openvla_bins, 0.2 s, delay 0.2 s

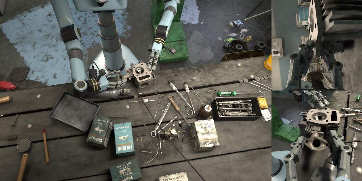R -76 -72 1055, 83 -27 49, 48 79 -39, 55. L 86 -120 1086, -28 94 -18, 8 21 97, 16. Camera 1019, -2 -45 -90

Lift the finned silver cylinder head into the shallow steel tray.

111 122 102 128 132 138 113 113 127 100 128 131 136 1
